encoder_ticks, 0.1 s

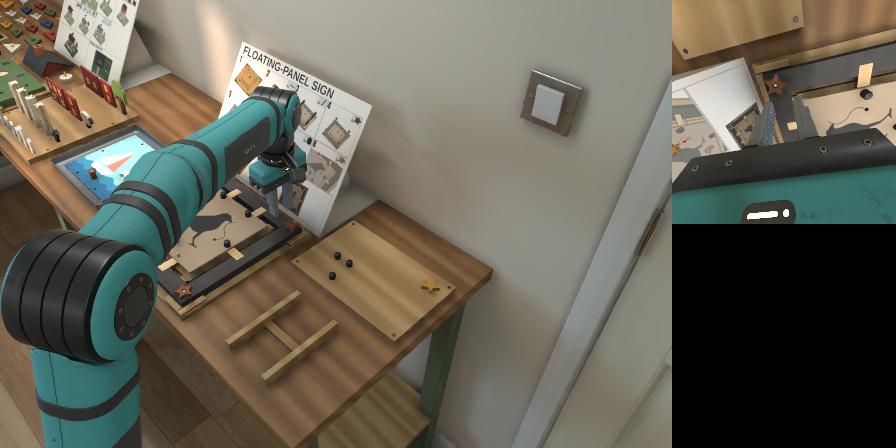R joints 39 14 91 0 75 -60, 626 -463 885, 1 0 -100, -35 94 0, 26. Base. Camera -246 -197 1642, 68 -31 -67, -41 -91 0
2497,2204,3082,2053,2902,1362,26,0,0,2048

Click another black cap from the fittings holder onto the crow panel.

2561,2184,3110,2049,2896,1299,26,0,0,2048
